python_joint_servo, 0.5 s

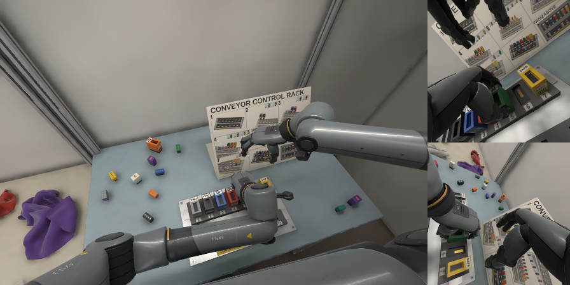R joints 15 90 -39 132 78 -35 -9, 449 -234 1067, 0 -1 -100, 58 81 0, 76, tips 17 0 123, 28 93 125, 6 93 125, -13 40 67. L joints 30 -1 -83 85 -8 -90 96, 384 -178 948, 1 -2 -100, -100 -8 -1, 49, tips 15 -15 123, 27 -80 125, 6 -80 124, -14 -43 56. Torso joints 850. Base. Camera 123 -15 1599, 61 -13 -79, -20 -98 0
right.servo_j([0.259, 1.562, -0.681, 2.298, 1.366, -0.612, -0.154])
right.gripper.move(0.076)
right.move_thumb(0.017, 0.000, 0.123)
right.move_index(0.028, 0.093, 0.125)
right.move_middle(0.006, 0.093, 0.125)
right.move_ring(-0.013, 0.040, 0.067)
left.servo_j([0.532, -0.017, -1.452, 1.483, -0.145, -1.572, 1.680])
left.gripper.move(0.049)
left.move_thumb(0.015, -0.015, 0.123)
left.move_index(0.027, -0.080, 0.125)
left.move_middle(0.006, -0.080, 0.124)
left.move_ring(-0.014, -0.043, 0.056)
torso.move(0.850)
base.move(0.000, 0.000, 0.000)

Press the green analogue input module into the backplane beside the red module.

right.servo_j([0.262, 1.560, -0.681, 2.291, 1.377, -0.615, -0.164])
right.move_thumb(0.017, 0.001, 0.123)
right.move_middle(0.006, 0.094, 0.125)
left.servo_j([0.522, -0.024, -1.464, 1.435, -0.147, -1.538, 1.697])
left.gripper.move(0.034)
left.move_thumb(0.021, -0.061, 0.107)
left.move_index(0.025, -0.054, 0.119)
left.move_middle(0.006, -0.057, 0.117)
left.move_ring(-0.013, -0.043, 0.056)
